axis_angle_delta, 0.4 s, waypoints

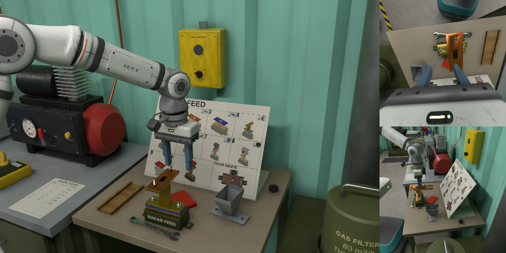R 587 -85 187, 1 1 -100, -29 96 1, 54. Camera 68 -677 612, 64 67 -38, 71 -71 -5

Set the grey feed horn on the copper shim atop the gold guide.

position: 9.4 -8.4 -3.8; rotation: -0.07 -0.02 -1.00 5.8; gripper: 6.8
